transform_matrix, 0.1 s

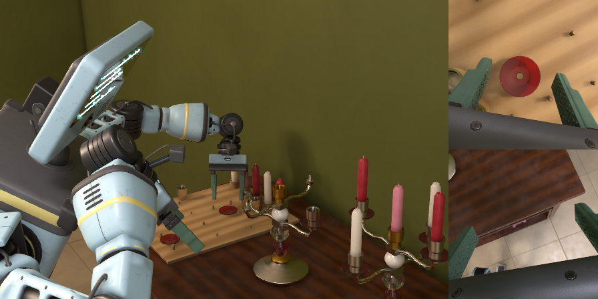R 401 -179 355, 54 20 -82, 34 -94 0, 110. L 468 559 67, -6 -43 -90, -99 14 0, 69. Base. Camera 493 -1256 928, -2 93 -37, 100 0 -4
right matrix: 0.769 0.343 0.539 0.401 0.280 -0.939 0.198 -0.179 0.574 -0.001 -0.819 0.355; gripper: 0.110
left matrix: -0.125 -0.990 -0.064 0.468 -0.890 0.140 -0.434 0.559 0.439 0.003 -0.898 0.067; gripper: 0.069
base: 0.000 0.000 0.000

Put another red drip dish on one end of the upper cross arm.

right matrix: 0.769 0.343 0.539 0.401 0.280 -0.939 0.198 -0.179 0.574 -0.001 -0.819 0.354
left matrix: -0.124 -0.990 -0.064 0.468 -0.890 0.140 -0.434 0.559 0.439 0.003 -0.898 0.044
